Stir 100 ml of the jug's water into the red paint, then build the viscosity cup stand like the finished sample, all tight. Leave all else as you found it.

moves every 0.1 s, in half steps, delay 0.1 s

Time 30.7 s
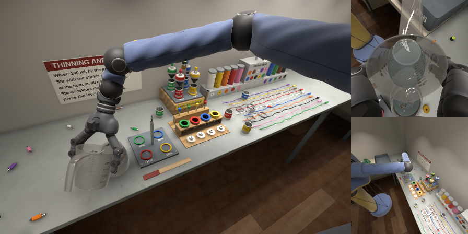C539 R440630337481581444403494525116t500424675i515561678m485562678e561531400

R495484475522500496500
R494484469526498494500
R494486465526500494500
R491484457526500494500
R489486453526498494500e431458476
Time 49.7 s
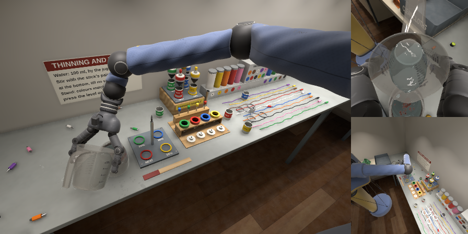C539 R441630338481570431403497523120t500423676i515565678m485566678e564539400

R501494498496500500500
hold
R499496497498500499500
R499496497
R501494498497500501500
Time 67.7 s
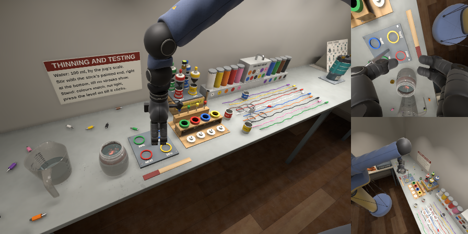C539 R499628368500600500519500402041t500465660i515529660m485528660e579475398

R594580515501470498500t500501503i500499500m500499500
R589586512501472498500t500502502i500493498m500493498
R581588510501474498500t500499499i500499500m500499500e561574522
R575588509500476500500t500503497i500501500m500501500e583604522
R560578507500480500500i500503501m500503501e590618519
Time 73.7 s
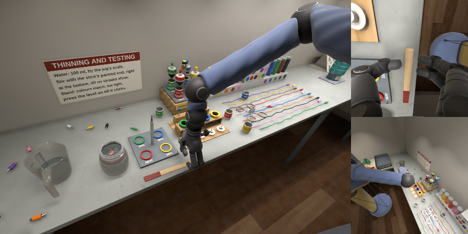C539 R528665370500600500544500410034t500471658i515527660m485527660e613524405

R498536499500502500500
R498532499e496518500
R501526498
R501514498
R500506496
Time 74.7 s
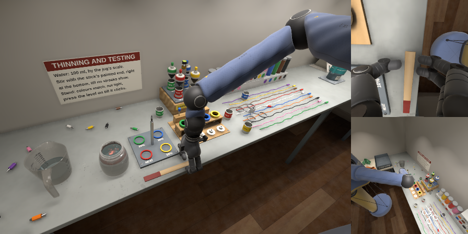C539 R528673370500600500543500410032t500472658i515526659m485526659e611528405

hold
Rt500503501i500496501m500496501
Ri500496501m500496501
Rt500502501i500496501m500496501
Rt500503501i500496501m500496501
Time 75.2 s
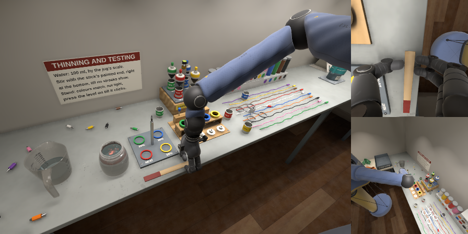C539 R527673370500600500543500410021t500477658i515520659m485520659e611528405

Rt500504501i500496501m500496501
Rt500499500i500496500m500501500
Rt500501499i500499500m500499500
Rt500502498i500499499m500498499
hold
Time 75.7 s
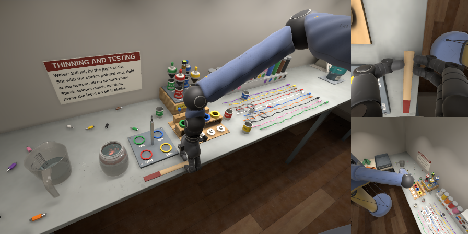C539 R527673370500600500543500410018t500477658i515518659m485518659e611528405

R501500498t500503499i500498500
R501494498
R502482496
R500470496
R497446496501502498500t500503499i500497499m500497499
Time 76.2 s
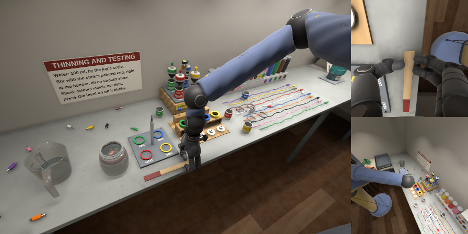C539 R528670370500600500543500410017t500478658i515518660m485518660e612527405

R496412498501504498500t500504499e509446500
R491384495502512496500i500496499m500496499e499428502
R480374494503522490500t500505498i500495498
R472374494501532485500t500506497m500495498
R464374494503538481500t500507497i500494498m500494498e432422500
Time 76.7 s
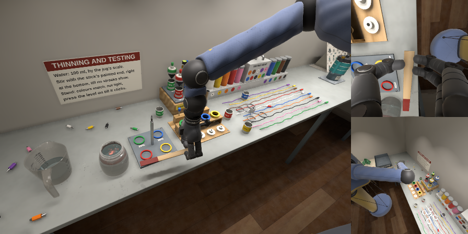C539 R524642369505600501529500404016t500478659i515517660m485517660e608510405

R462374495502542479500i500494497e425418496
R460374494502546479500e425420491
R458374493501550478500t500508496i500493497m500494497e427426488
R455374494497552476500e421426482
R451380494495558472500e417408473
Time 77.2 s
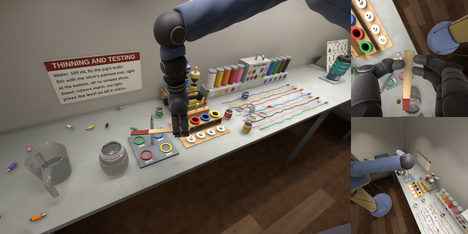C539 R515610369523597496487499401016t500478659i515517660m485517660e589488402

R446384494491564470500e412390461
R442396494488568471500e414378449
R441412495485570474500e418386445
R442430498481572476500e430410449
R445442500477572479500e452450467
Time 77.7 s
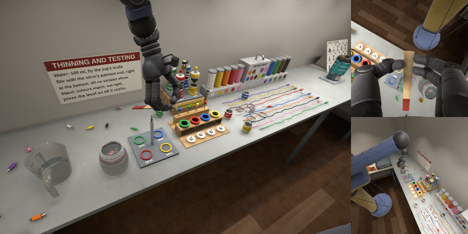C539 R500585367535587466431499427016t500478659i515517660m485517660e569459390

R447452501474572481500e488506501
R448456499472572485500e524546527
R451460498472570489500e560574544
R453464495471568496500e595604556
R456466492471564498500
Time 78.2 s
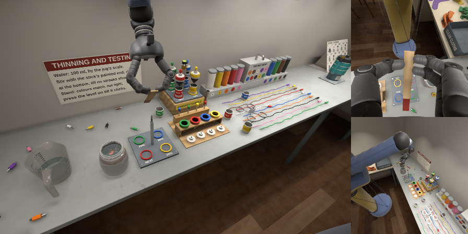C539 R486573367512570430402499483016t500478659i515517660m485517660e579470396

R461470493472560501500
R461474493473558504500
R463478493476554507500
R467480494477552508500
R467480494478552511500e616626499
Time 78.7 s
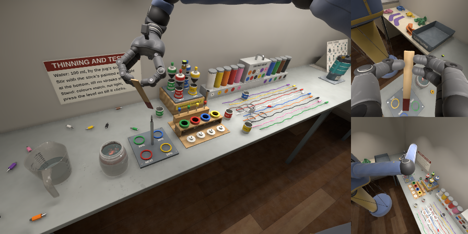C539 R475567366474554420405499531016t500478659i515517660m485517660e608504405

R467484494479552514500
R467488494481552515500
R465494493481552515500
R464502492481554519500
R462514491481556522500e588590468
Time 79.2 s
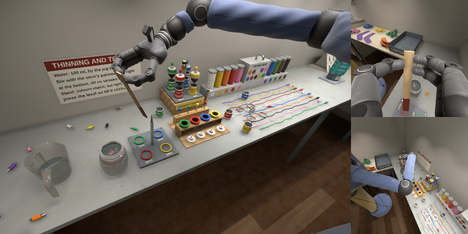C539 R465564365435536433428499569016t500478659i515517660m485517660e632531401

R463522489483558523500
R461532488487560525500
R461546488488562526500
R461556488490558527500
R463560489491554525500e502610467
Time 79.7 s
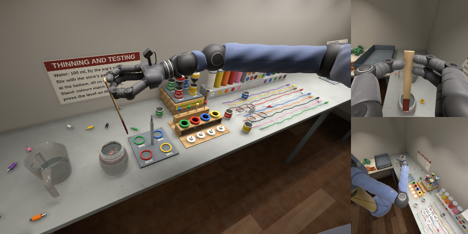C539 R453574364405514472471498596016t500478659i515517660m485517660e643553393

R465562488494552524500e483610468
R475550491497542519500e480598469
R484532491498530512500e485578474
R492516493499518506500e491546484
R496510495e496522491
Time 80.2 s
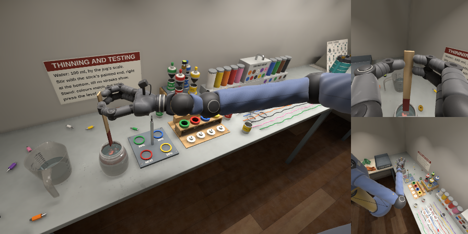C539 R447584363400501502502500600016t500478659i515517660m485517660e638574387

Re502506496
hold
hold
R498514495
R499534493
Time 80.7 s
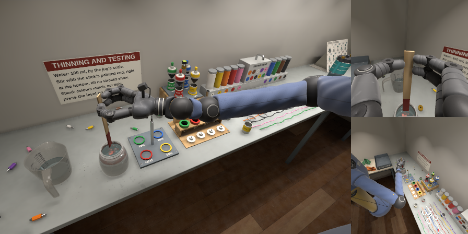C539 R447586363400500503503500600016t500478659i515517660m485517660e638576387

R499552493
R500558496e500526487
R500562496e499524488
R499562497e498524487
R499552497e498522487
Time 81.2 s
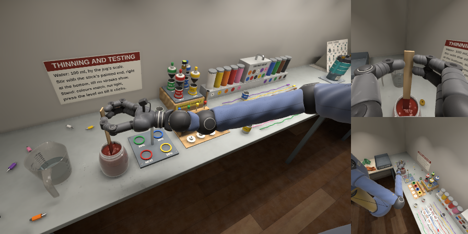C539 R447602363400500503503499600016t500478659i515517660m485517660e637583383

R499544497e499518488
R500538496e499516490
R499536497e499514493
R499534497e499514493
R499532497e499514493
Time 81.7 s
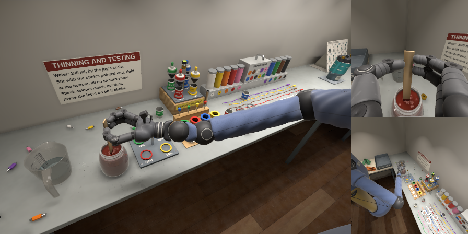C539 R447613363400500503503500600016t500478659i515517660m485517660e636587381

R499530497e499512493
R498524495e497512494
R490512490e491510495
R484504483e488510498
R497498471e497508496
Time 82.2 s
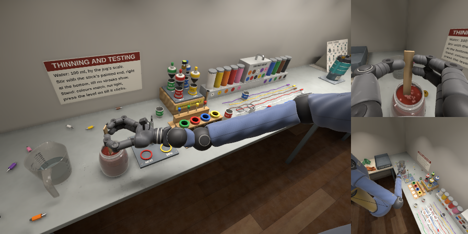C539 R445619361400500503503499600016t500478659i515517660m485517660e633591379

R520498468e517502493
R536496488e535490494
R540496515e539478499
R525498538e527476505
R501498548e507482508
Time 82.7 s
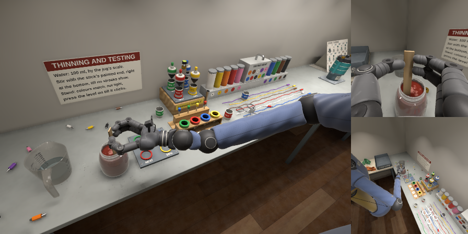C539 R452618362400500503503499600016t500478659i515517660m485517660e640588379

R474498540e481496510
R455496524e466506509
R450496496e456514506
R455496474e461518501
R476496453e476520494
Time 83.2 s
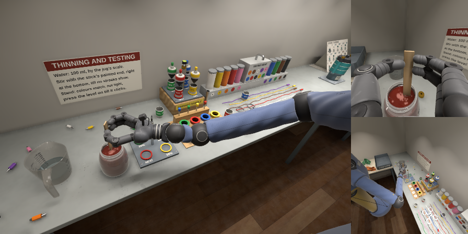C539 R442619366400500503503500600016t500478659i515517660m485517660e631590381

R501496448e499516490
R526498455e521504491
R543500471e537496490
R548500496e546484495
R541498520e543476500
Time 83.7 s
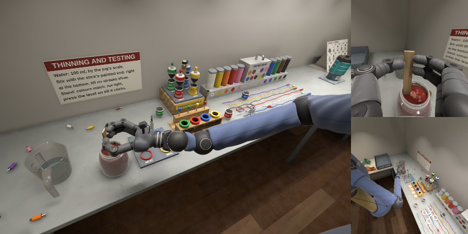C539 R449618358400500503503500600016t500478659i515517660m485517660e637591378

R522498539e527476505
R501498548e507482508
R474498540e484494509
R456496522e466504509
R450496496e459514505
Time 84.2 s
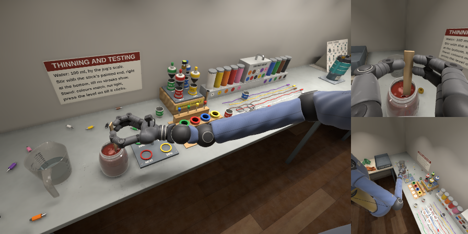C539 R447619368400500503503500600016t500478659i515517660m485517660e636588380

R457498475e462520500
R476496455e478520495
R499496447e498516492
R525496454e519506490
R543498471e539494491
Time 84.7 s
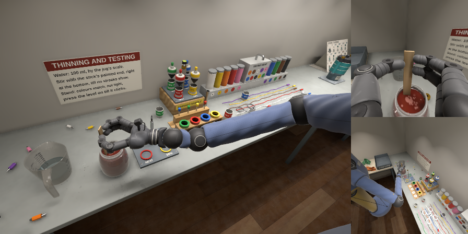C539 R444618359400500503503500600016t500478659i515517660m485517660e632592379

R549500497e546482495
R544498519e543476500
R522498539e527476505
R499498547e507482508
R474498540e482496508
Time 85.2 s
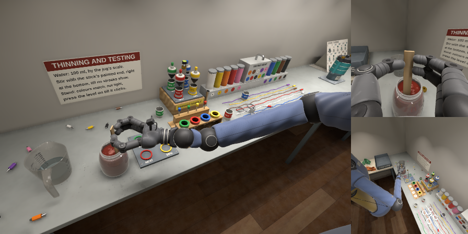C539 R452619365400500503503500600016t500478659i515517660m485517660e640587380

R456496522e466506509
R450496496e459514505
R457496475e461518501
R477496454e478520495
R499496447e496516491
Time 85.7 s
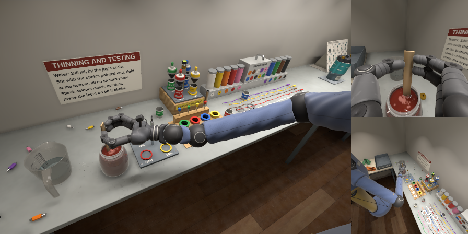C539 R442619363400500503503500600016t500478659i515517660m485517660e631591380

R525498454e519506490
R543498471e537496490
R549500497e546484495
R543498521e543474500
R522500539e527476505
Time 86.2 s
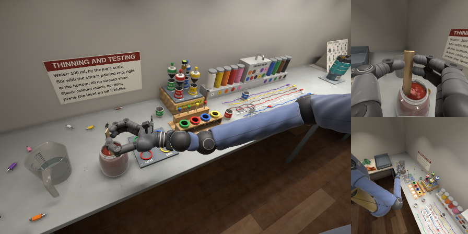C539 R451618359400500503503500600016t500478659i515517660m485517660e639589379

R499498547e507482508
R474498540t500509495i500493496m500495498e484494509
R455496524e466504509
R450496496e459516505
R458496473e462520500
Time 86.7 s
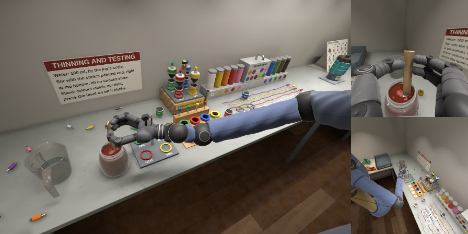C539 R444619368400500503503500600016t500478659i515517660m485517660e634589381

R477496454e478520495
R499496447e496514491
R525498454e519506490
R543498471e539494491
R549500497e546484495
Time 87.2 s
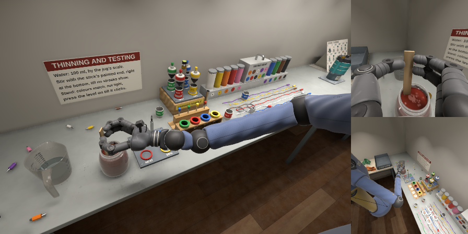C539 R446618357400500503503500600016t500478659i515517660m485517660e635592379

R543498521e543476500
R522498539e527476505
R499498547e507482508
R474498540e482494508
R456496522e466506509
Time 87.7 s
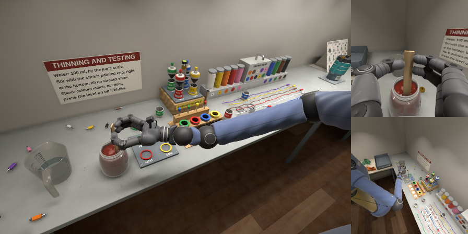C539 R450619367400500503503500600016t500478659i515517660m485517660e638587380

R450496496e459514505
R457498475e461520501
R476496455e478520495
R499496447e498516492
R525496454e519504490
